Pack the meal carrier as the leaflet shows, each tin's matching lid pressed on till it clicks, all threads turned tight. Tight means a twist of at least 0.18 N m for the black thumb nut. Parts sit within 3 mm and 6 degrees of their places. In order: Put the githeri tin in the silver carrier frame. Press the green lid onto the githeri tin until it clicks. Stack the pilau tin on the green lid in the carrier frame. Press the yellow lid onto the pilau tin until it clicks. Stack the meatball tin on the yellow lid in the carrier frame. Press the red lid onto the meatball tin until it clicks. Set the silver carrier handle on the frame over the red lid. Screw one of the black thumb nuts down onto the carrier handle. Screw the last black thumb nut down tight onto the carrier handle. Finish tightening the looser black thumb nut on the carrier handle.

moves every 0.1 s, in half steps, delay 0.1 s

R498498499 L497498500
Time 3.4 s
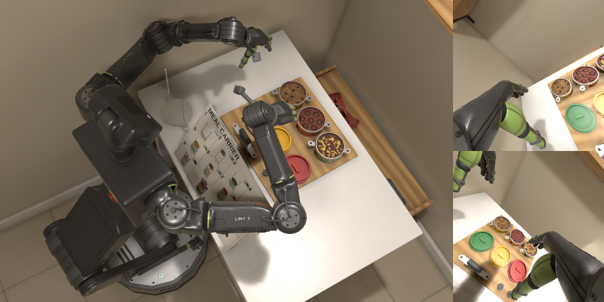C567 R551837415500600500580500561096t515488623i521606624m504606625r487607622l472604602e555820334 L537838478499600500421499439096t515512623i521394624m504394625r487393622l472396602e456827487

R498494499 L497494500
R497484500e500488503 L498484499e502484501
R497468500e500470503 L497468498e500470500
R497456500e500456500 L497454498e500458500
R496448499e499452502 L497448500e503452500
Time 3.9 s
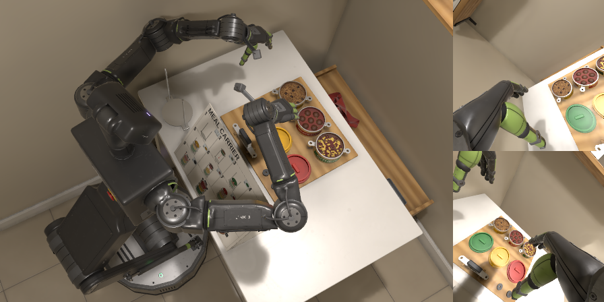C567 R551833415500600500580500561096t515488623i521606624m504606625r487607622l472604602e555817334 L537833477499600500421499439096t515512623i521394624m504394625r487393622l472396602e456824487

R497448498e499456504 L497448500e504456498
R498448499e500456503 L497450500e504456498
R497452500e500454503 L498452499e501456498
R497456500e500456500 L498456499e500456500
R497458500e500460500 L497458500e500460500
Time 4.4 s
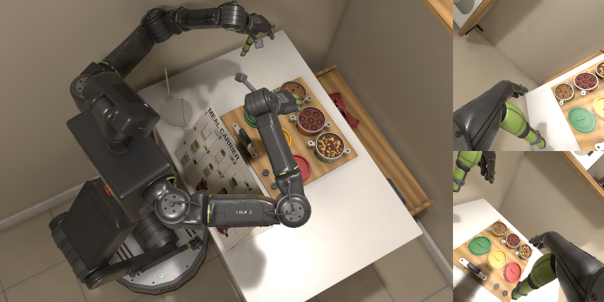C567 R551820415500600499580500561096t515488623i521606624m504606625r487607622l472604602e555804335 L537820478499600500421499439096t515512623i521394624m504394625r487393622l472396602e457811486

R497460498e500464500 L496460499e500464500
R497460498e500464503 L496460499e500464500
R498458499e502460501 L498458499e500460500
R497458500e500458500 L498458499e500458500
R497466500e500466500 L497466500e500466500
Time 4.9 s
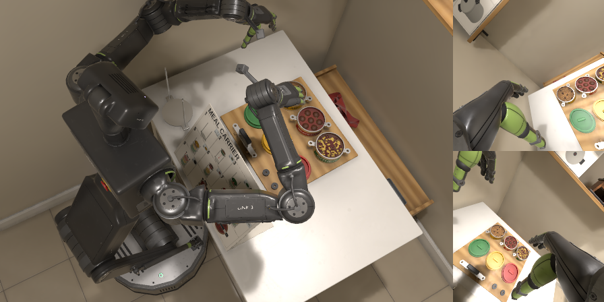C567 R551809415500600499580500561096t515488623i521606624m504606625r487607622l472604602e555793335 L537809478499600500421499439096t515512623i521394624m504394625r487393622l472396602e457800486

R496480499e501478498 L496480499e499478502
hold
R498496499
hold
hold
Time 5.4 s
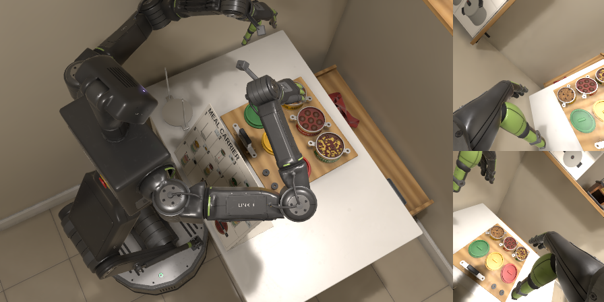C567 R551806415500600499579500561096t515488623i521606624m504606625r487607622l472604602e555788334 L537807478499600500421499439096t515512623i521394624m504394625r487393622l472396602e456795487

hold
B498499503
B492496511
B484492525
B475488539
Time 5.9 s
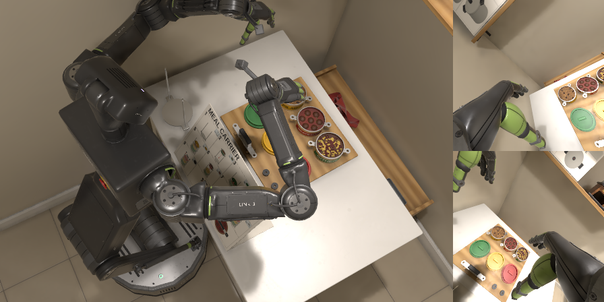C567 R550806416500600499578501562096t515488623i521606624m504606625r487607622l472604602e555788334 L534807478499600499422499437096t515512623i521394624m504394625r487393622l472396602e454795486

R491494491 B467483550
B460479560
B455477568
B453475573
B452474574
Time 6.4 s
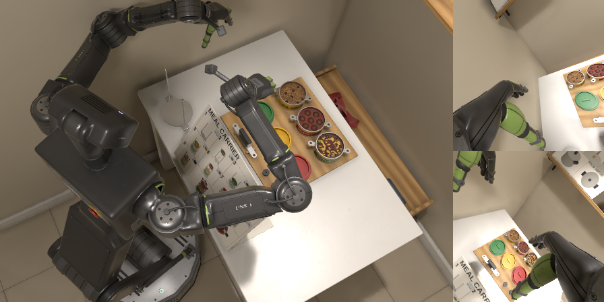C567 R528805417500600500563500578096t515488623i521606624m504606625r487607622l472604602e553788339 L500806475499600499437499422096t515512623i521394624m504394625r487393622l472396602e423795468

B453474574
B455476570
B459479563
B465482554
L499498502 B472486543
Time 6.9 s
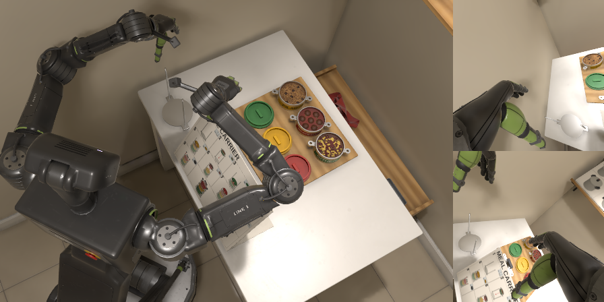C567 R504805414500600500541500591096t515488623i521606624m504606625r487607622l472604602e547788346 L462806463499600499459499409096t515512623i521394624m504394625r487393622l472396602e389795436

B480490530
B489495516
hold
hold
hold
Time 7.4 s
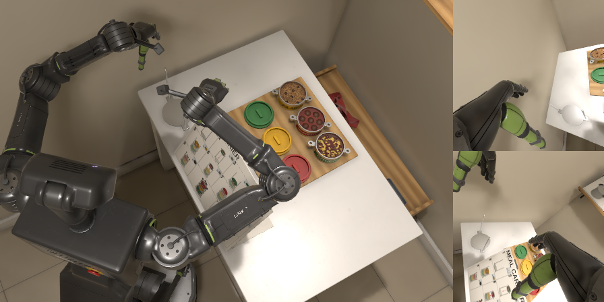C567 R498806413500600500534500594096t515488623i521606624m504606625r487607622l472604602e545788347 L452806458499600499466499406096t515512623i521394624m504394625r487393622l472396602e379795421

hold
hold
hold
hold
hold
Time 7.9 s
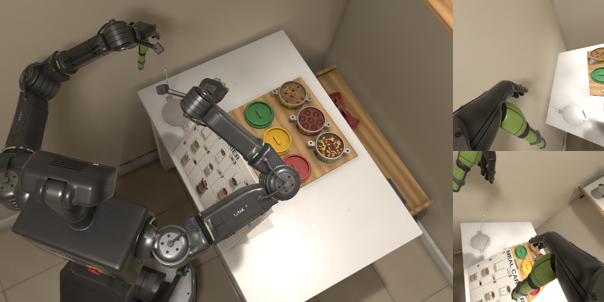C567 R498805412500600500534500594096t515488623i521606624m504606625r487607622l472604602e545788347 L452806458499600499466499406096t515512623i521394624m504394625r487393622l472396602e379795422

hold
hold
hold
L499500494500502500500
L500508490497506500500
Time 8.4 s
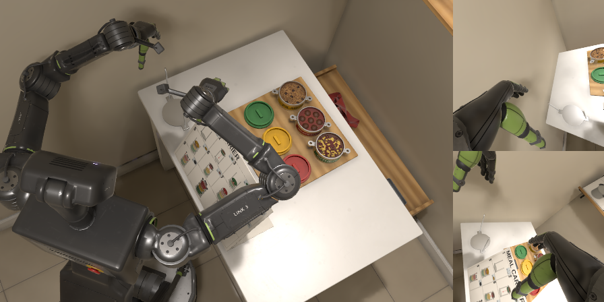C567 R498806413500600500534500594096t515488623i521606624m504606625r487607622l472604602e545788347 L452806458499600499466499406096t515512623i521394624m504394625r487393622l472396602e379795422

L502516487494510498500
L504524483492514497500e506532499
L508532479491518499500e507540497
L510536473490522497500e505542496
L508540469488524496500e502550494
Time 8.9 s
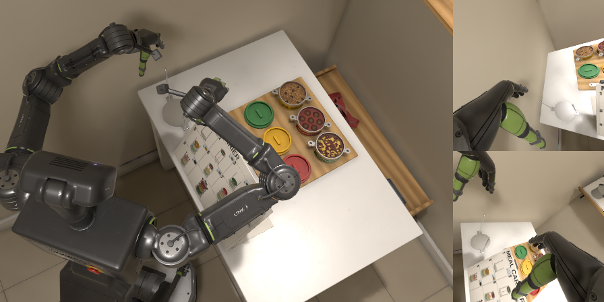C567 R498805413500600500534500594096t515488623i521606624m504606625r487607622l472604602e545788347 L454813453500600493455494411096t515512623i521394624m504394625r487393622l472396602e379801421

L505544465487528494500e501558491
L505546462486530492500e499564487
L502548460485532490500e497568483
L499552457485532487500e496574478
L495552455486534485500e494580471
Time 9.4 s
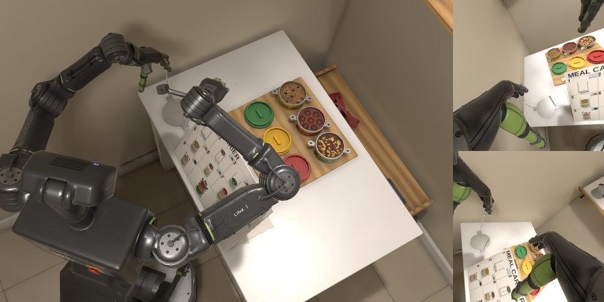C567 R498805413500600500534500594096t515488623i521606624m504606625r487607622l472604602e545788347 L456825443503598480432487428096t515512623i521394624m504394625r487393622l472396602e378817418

L492550455488532482500e493580465
L487550456489532480500e487582459
L480550456492530477500e486582451
L474550457493528475500e482584443
L467550460494524474500e479580436
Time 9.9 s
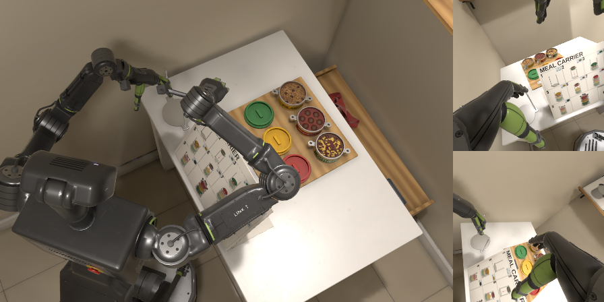C567 R498805413500600500534500594096t515488623i521606624m504606625r487607622l472604602e545788347 L453839431514594468412497453096t515512623i521394624m504394625r487393622l472396602e375839408

L461550462497520473500e477576429
L455550463500516473500e475572421
L449550464502512472500e474568415
L444550465506508475500e470560410
L438550466509504477500e470550408
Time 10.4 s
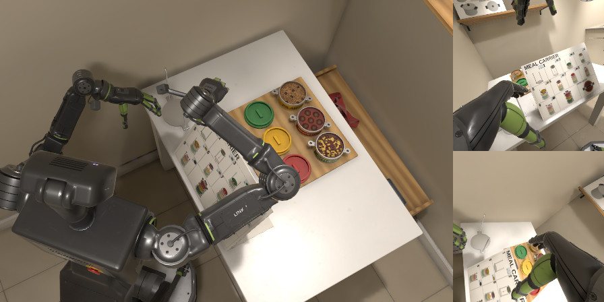C567 R498806413500600500534500594096t515488623i521606624m504606625r487607622l472604602e545788347 L442853421532588465408520467096t515512623i521394624m504394625r487393622l472396602e368859388

L434550465509502480500e470542405
L429548465512500484500e468534404
L428546463514496488500e467524405
L426544462514494490500e466516402
L425540461516494494500e467508405
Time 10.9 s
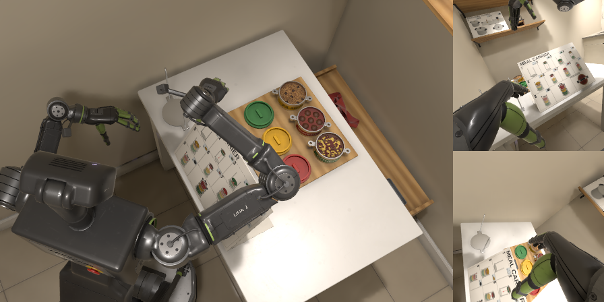C567 R498805413500600500534500594096t515488623i521606624m504606625r487607622l472604602e545788347 L424866412547585475413539470096t515512623i521394624m504394625r487393622l472396602e359870361

L423536460517494497500e469502409
L426532459516492502500e469496412
L429526459517492504500e470490418
L431522459517494507500e471484423
L437518460516496509500
